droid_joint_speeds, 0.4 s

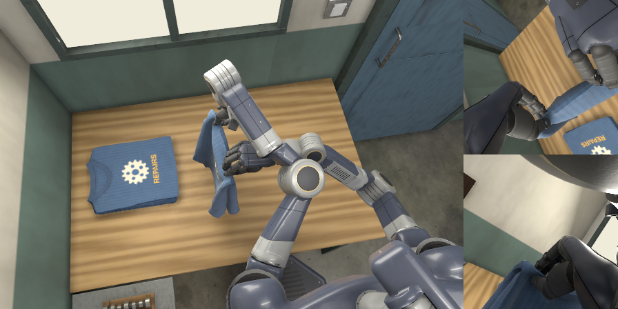R joints 2 59 -49 90 83 -48 -23, 422 215 422, 0 70 -71, 9 71 70, 3, tips 15 31 124, 21 50 125, 3 49 127, -13 49 123, -27 49 110. L joints -28 105 73 55 -83 -108 -112, 581 215 424, 7 51 -86, -13 86 50, 1, tips 17 -36 125, 20 -53 126, 6 -51 126, -12 -48 122, -27 -49 109. Torso joints 619. Base. Camera 103 273 1314, 38 -8 -92, -16 -99 2

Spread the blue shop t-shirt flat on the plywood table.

[-0.18, -0.04, 0.06, -0.19, 0.07, 0.17, -0.20, 1.00, 0.000, 0.000, 0.000, 0.000, 0.000, 0.000, 0.000, 0.000, 0.000, 0.000, 0.000, 0.000, 0.000, 0.000, 0.000, 0.13, -0.02, -0.03, -0.08, 0.00, 0.02, -0.04, 1.00, 0.000, 0.000, 0.000, 0.000, 0.000, 0.000, 0.000, 0.000, 0.000, 0.000, 0.000, 0.000, 0.000, 0.000, 0.000, 0.000, 0.000, 0.000, 0.000]
